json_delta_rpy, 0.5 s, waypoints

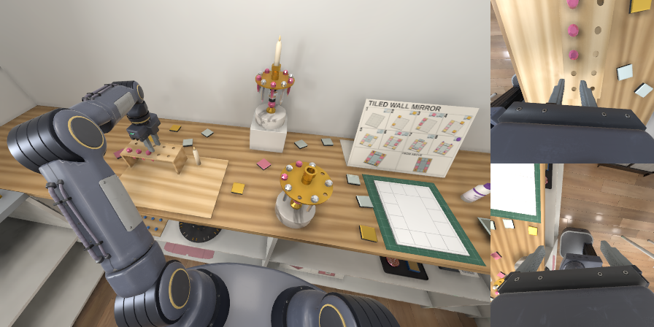R 118 -483 1192, 0 0 -100, -98 -21 0, 110. L 517 448 1008, 0 2 -100, 99 -14 0, 29. Base. Head 8 49. Camera 48 11 1504, 65 9 -75, 14 -99 0

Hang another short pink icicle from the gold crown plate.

{"right": {"position": {"x": 0.2, "y": 0.2, "z": 0.1}, "rotation": {"roll": -0.1, "pitch": 0.0, "yaw": 0.0}}, "left": {"position": {"x": 5.7, "y": 54.2, "z": -9.9}, "rotation": {"roll": -1.1, "pitch": 0.1, "yaw": 7.7}}, "base": {"forward": 0.1, "left": 0.0, "turn_left": 0.0}}
